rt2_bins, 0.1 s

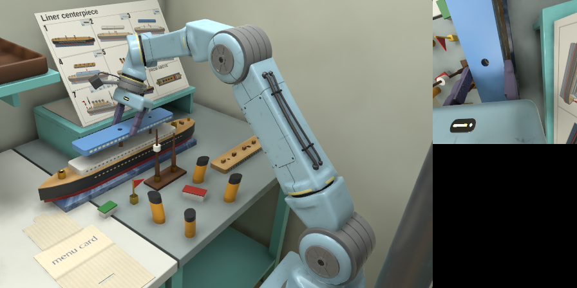R 650 29 127, 1 47 -88, 100 -2 0, 56. Camera -53 577 571, 50 -71 -49, -79 -61 6

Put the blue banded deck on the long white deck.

0 128 128 127 128 128 128 92
